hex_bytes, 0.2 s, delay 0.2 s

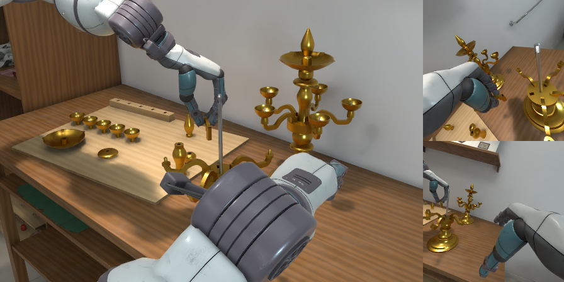R 96 387 566, 3 86 51, 65 -41 64, 119, tips 21 -14 152, 30 130 154, 6 130 155. L -25 419 1021, 6 100 -3, -93 5 -36, 3, tips 21 -47 153, 33 -70 155, 9 -70 155. Base. Camera 664, -1 42 91, 100 3 0

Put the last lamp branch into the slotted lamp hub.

8008008008008008000008008008008008008008008008008FA7EF8A67F1812892FFF800800800800800800800800800800800800
